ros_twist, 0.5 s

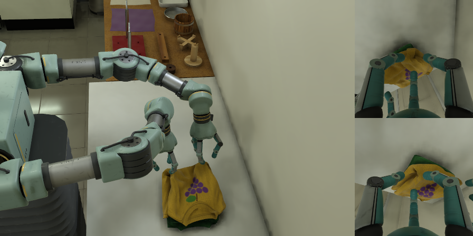R 532 29 916, 11 -21 -97, 99 2 11, 46, tips 0 -31 147, 27 15 146, -27 16 147. L 682 61 915, 12 -34 -93, 99 3 12, 46, tips 0 31 147, 27 -15 147, -27 -15 147. Base. Camera 383 -787 1995, 15 69 -71, 99 -14 6

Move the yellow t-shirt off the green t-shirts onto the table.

right_twist: {linear: {x: 0.001, y: -0.004, z: -0.003}, angular: {x: 0.01, y: 0.02, z: 0.23}}
right_gripper: {position: 0.051}
right_thumb: {thumb_x: 0.000, thumb_y: -0.003, thumb_z: 0.000}
right_index: {index_x: 0.003, index_y: 0.003, index_z: -0.001}
right_middle: {middle_x: -0.003, middle_y: 0.001, middle_z: 0.000}
left_twist: {linear: {x: 0.003, y: -0.015, z: -0.001}, angular: {x: 0.00, y: 0.00, z: 0.00}}
left_gripper: {position: 0.054}
left_thumb: {thumb_x: 0.000, thumb_y: 0.004, thumb_z: 0.000}
left_index: {index_x: 0.004, index_y: -0.002, index_z: 0.000}
left_middle: {middle_x: -0.004, middle_y: -0.002, middle_z: 0.000}
cmd_vel: {linear: {x: 0.000, y: 0.000}, angular: {z: 0.000}}
